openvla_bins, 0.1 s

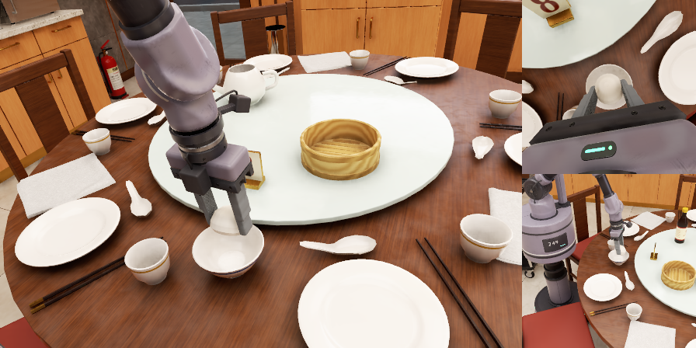R -52 74 595, 17 75 64, 87 19 -45, 51. Camera 487, -11 -82 -56

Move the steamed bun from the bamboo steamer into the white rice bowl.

127 131 129 128 128 128 117
